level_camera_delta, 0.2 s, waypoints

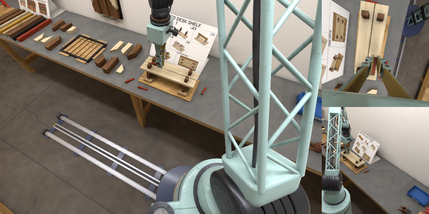R -1 603 652, 0 100 -2, -43 -1 -90, 10. Base. Camera 780, 0 86 51, 100 0 0

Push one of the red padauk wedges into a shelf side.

R500527505502501500490 B500500500
